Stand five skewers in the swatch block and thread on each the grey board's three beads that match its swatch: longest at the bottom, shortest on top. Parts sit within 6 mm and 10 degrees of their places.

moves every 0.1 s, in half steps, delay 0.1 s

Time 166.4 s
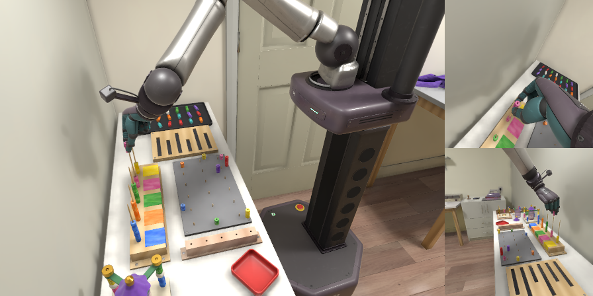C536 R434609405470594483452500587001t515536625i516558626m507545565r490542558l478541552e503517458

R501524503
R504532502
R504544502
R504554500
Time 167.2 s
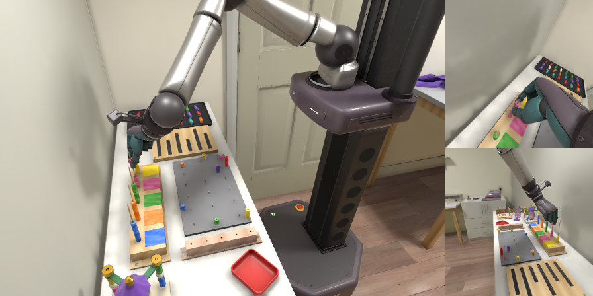C536 R435624405470594483451500587001t515536625i516558626m507545565r490542558l478541552e499525455

R502530501
R502516501
R502508501
hold
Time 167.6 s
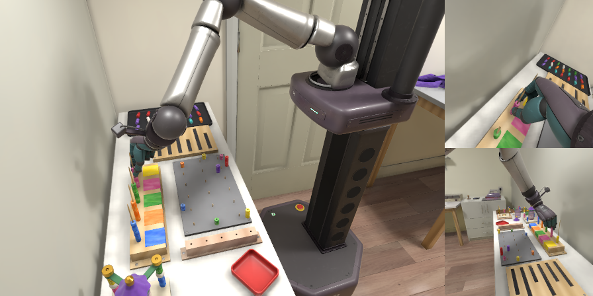C536 R435631405470594483452500588001t515536625i516558626m507545565r490542558l478541552e498529453

hold
Rt501506499i501493498r500501499
Rt500502499i500498499r500500499
Rt500499500i500501500r500499500
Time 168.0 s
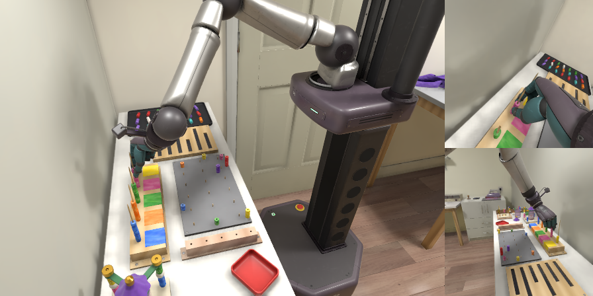C536 R435631405470594483452500587001t515535625i516558626m507545565r490542558l478541552e498529453

Rt500497500i500504500r500500501
Rt500495500i499505500
R501498503t500493499i499508499m500500502r500500502l500500502
Rt500496500i500505500m500497505l500500503
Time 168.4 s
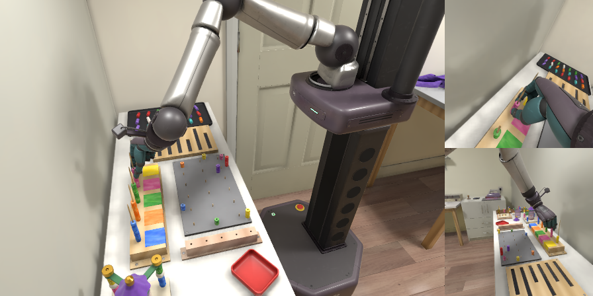C536 R435631405470594483452500587006t515532625i516562626m507545565r490542558l478541552e498530453

Rt500498500i500502500m500498505r500497504l500499503
R504498502m499500503l501498505
R511496506m499500502r500498503e498502508
R519494510i500499500m500500502r500500502
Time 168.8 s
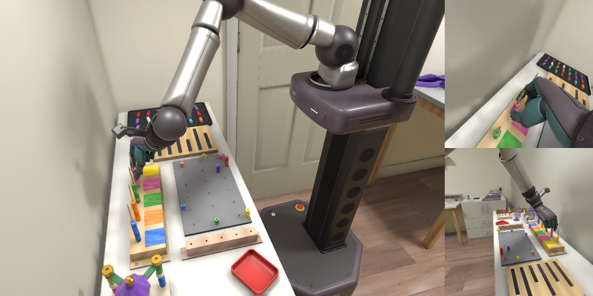C536 R435631405470594483452500587012t515528625i515566626m507543570r491539562l479540556e498529453

R538492513m500500502l500500502
R557494512m500500502r500501501l500500501
R581498500m500500502r500501501
R601504485
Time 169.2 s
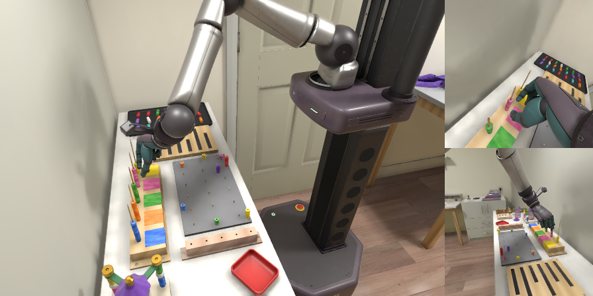C536 R440630407470594483451500587012t515528625i515566626m506543572r491539564l479539559e499527455

R615508471m500501502r499501501
R620512462
R622512458
R624514459
